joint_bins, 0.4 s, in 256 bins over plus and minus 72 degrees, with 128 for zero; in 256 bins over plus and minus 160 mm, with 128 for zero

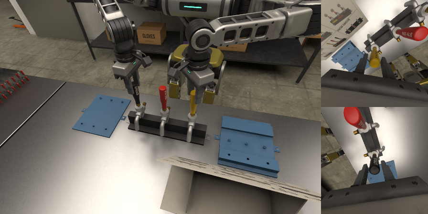R joints 121 18 -126 83 -56 72 139, 495 -97 1081, 0 0 -100, 100 2 0, 38. L joints 103 32 -98 92 -79 89 -164, 470 123 1082, 0 0 -100, -69 -72 0, 38. Torso joints 479. Base. Camera 896 223 1498, -60 -33 -73, -41 91 -8

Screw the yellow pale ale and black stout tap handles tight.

135 130 131 127 132 136 126 88 133 129 132 128 133 135 128 87 128 128 128 128
